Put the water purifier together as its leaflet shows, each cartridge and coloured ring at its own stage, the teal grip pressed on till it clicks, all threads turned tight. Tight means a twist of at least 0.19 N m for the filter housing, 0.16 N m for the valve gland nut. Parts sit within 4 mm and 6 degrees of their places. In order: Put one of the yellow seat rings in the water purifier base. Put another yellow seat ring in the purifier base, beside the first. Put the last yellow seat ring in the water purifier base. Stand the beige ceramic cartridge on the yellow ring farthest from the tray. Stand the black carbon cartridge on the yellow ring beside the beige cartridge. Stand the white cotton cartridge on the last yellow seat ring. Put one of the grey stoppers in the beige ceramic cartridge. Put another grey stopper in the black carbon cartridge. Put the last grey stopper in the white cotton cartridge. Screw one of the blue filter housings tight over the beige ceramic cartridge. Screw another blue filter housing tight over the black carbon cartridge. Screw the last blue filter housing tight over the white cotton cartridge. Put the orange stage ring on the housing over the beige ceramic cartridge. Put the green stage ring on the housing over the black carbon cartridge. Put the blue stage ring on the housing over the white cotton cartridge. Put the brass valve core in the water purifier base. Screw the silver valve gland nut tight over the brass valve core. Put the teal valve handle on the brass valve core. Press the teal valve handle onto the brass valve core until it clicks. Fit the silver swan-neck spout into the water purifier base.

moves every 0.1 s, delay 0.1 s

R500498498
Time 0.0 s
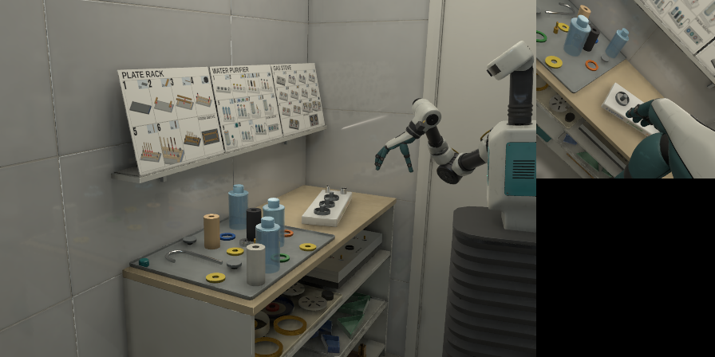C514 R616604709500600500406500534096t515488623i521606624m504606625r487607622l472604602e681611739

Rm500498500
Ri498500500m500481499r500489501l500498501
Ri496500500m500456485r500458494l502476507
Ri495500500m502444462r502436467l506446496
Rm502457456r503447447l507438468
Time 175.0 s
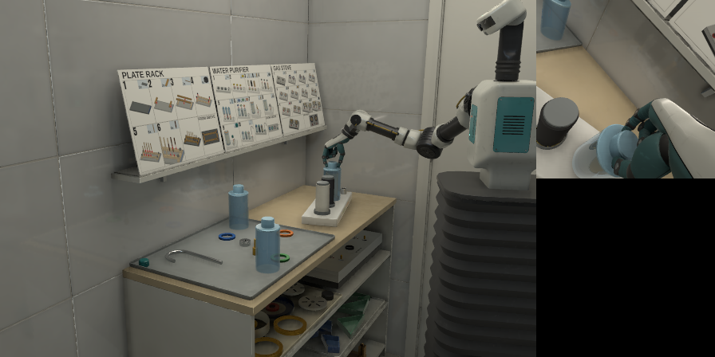C514 R570618788500600499407500538018t514525624i517572625m506544564r491541557l479541552e659588738

R502498499500545500500
R502498499500539499500
R502498499500534499500r500501499
R502498498500530499500
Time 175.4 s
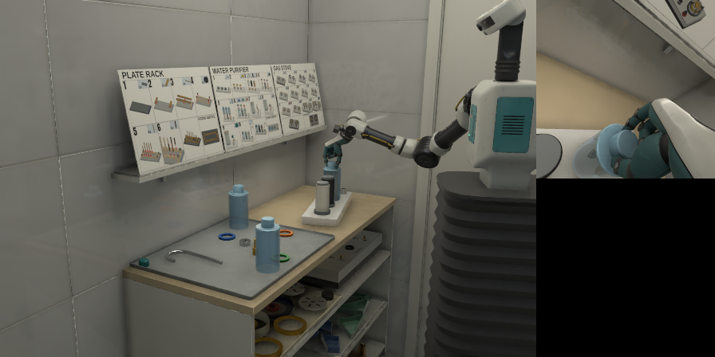C514 R570618788499600499441500581019t516525624i517572625m506545563r490542556l478541551e652594730

R503498498500529499500
R503498498500529499500
R503498498500529499500
R503498498500529499500
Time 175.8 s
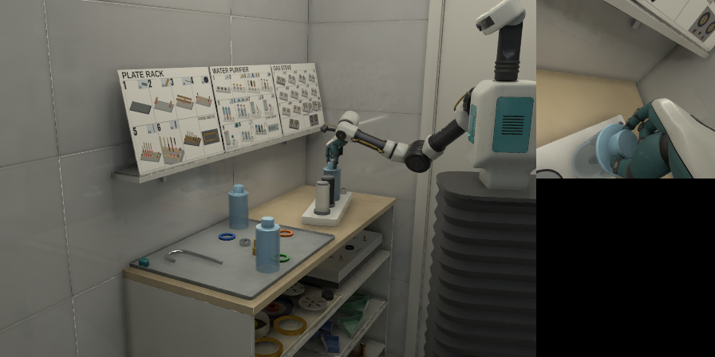C514 R570618789499600500477500597019t516525624i517573625m506545563r490543556l478541551e642596723

R503498498500529499500
R504498498499529499500
R504498498499525499500
R504498498499519498500t506528491
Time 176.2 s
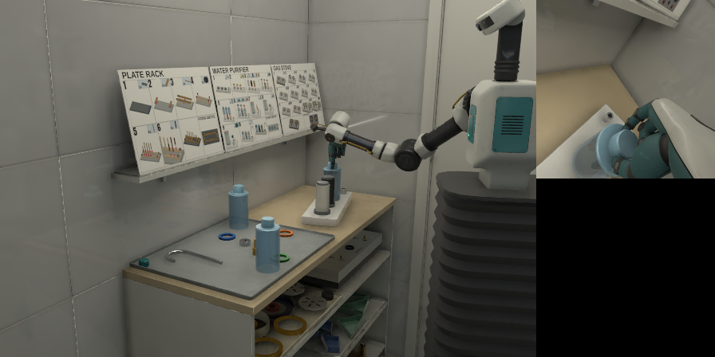C514 R569618789498600500514500599018t514525623i518572626m506545563r490543556l478541551e631592719

R502497498500492500500
Rt509528491i501469489
R504497498500490501500
hold
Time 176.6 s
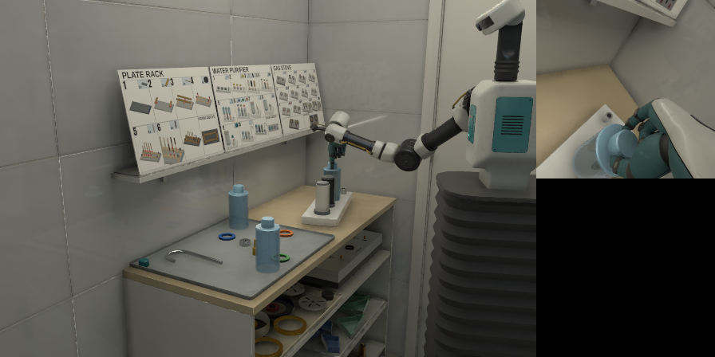C514 R570618789498600500506500600019t517525624i518572625m506545563r490543556l478541551e633594719

R501498498
R500498498500500500500
hold
hold
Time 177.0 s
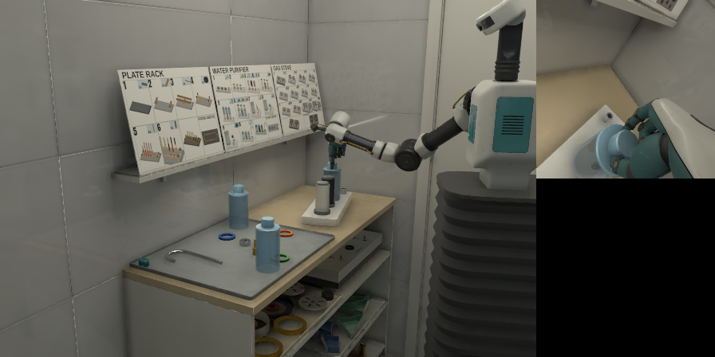C514 R570618789498600501506499600019t517525624i517572625m506545563r490543556l478541551e633594719

hold
R501498499500500500500
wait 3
Rt504521494i501478494
Rt501506499i500494499
Rt500499500i500501500
R501498498t500497500i500503500
Rt500494500i500505500m500500501r500500501
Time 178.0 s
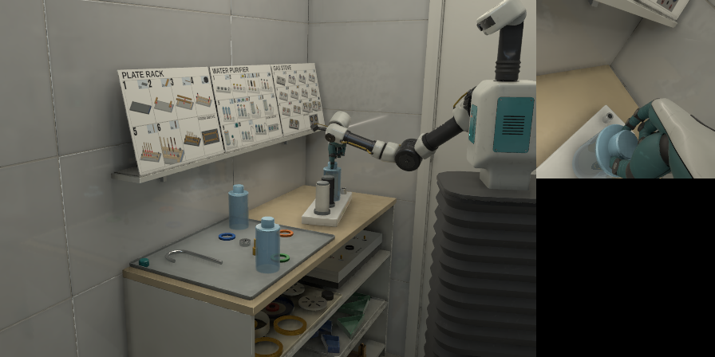C514 R569618789498600501506500600022t517523624i517574626m506545563r490543556l478541551e633593719

Rt499491500i499507500m500499505r500498503l501498503
Rt499493500i498506500m500498507r500498506l500498505
Ri498501500m500499507r500499504l500499504
R501495499t499498500i499500500m500500506r500500503l500499502
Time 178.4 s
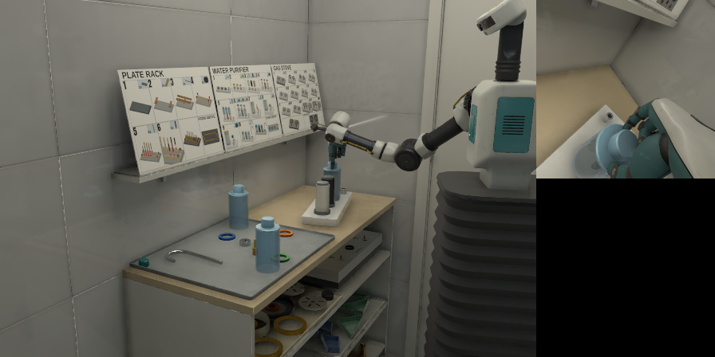C514 R570618789498600501506500600032t516515624i516581626m506543569r490541560l479539554e633594719

R501483498r500500502l500500502
R502470500501500501500
R505467508504497505500m500500501r500500502
R511473513509496510500m500500501r500500502l501500502
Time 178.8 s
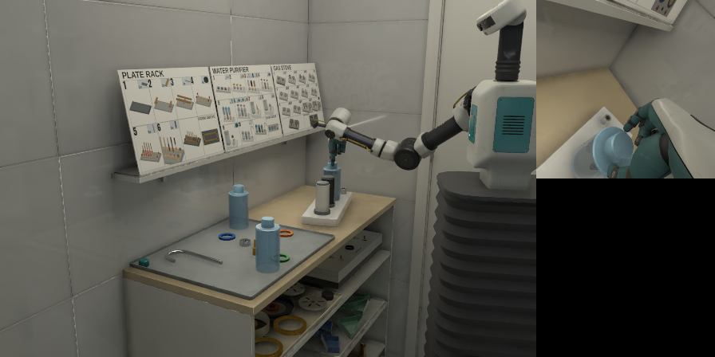C514 R570611789497600502506499600033t515514624i515580626m506543573r490541563l478539557e634592721

R524484504512499513500r500500502
R532492490513504512500r500500502
R532498482511507510500r500500502l500500502
R525499482508506507500
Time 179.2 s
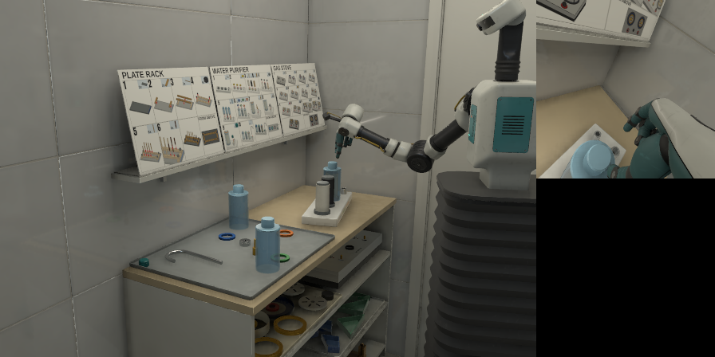C514 R578606790481597518508484598033t515514624i515580626m506543574r490541565l479539558e654599727

R514499488504504503500
hold
R499499499500501500500
hold
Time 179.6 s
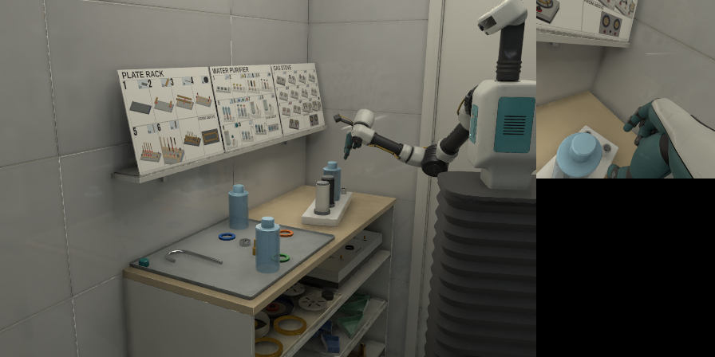C514 R583605787478595524513479597033t515514624i515580626m506543574r490541566l479539560e659601727

hold
R501498499 B503503505
B511509517
B521518534
